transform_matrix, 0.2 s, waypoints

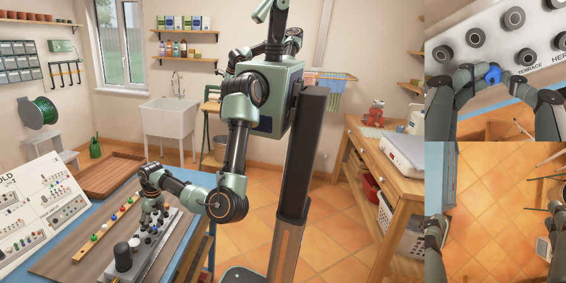R 433 -368 444, 41 -15 -90, 32 -90 29, 126, tips 0 -75 146, 12 74 147, -12 74 147. L 335 362 73, 0 1 -100, -27 -96 -1, 13, tips 0 15 145, 12 -15 147, -12 -16 147. Base. Camera -192 910 745, 43 -81 -39, -88 -48 3
right matrix: 0.854 0.323 0.408 0.433 0.411 -0.899 -0.149 -0.368 0.319 0.295 -0.901 0.444; gripper: 0.126; thumb: 0.000 -0.075 0.146; index: 0.012 0.074 0.147; middle: -0.012 0.074 0.147
left matrix: 0.964 -0.266 0.000 0.335 -0.266 -0.964 0.007 0.362 -0.002 -0.007 -1.000 0.073; gripper: 0.013; thumb: 0.000 0.015 0.145; index: 0.012 -0.015 0.147; middle: -0.012 -0.016 0.147
base: 0.000 0.000 0.000

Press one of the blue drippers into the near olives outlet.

right matrix: 0.854 0.323 0.408 0.433 0.411 -0.899 -0.148 -0.369 0.319 0.294 -0.901 0.444
left matrix: 0.964 -0.266 0.001 0.336 -0.266 -0.964 0.007 0.362 -0.001 -0.007 -1.000 0.076; gripper: 0.017; thumb: 0.000 0.017 0.145; index: 0.012 -0.018 0.147; middle: -0.012 -0.018 0.147
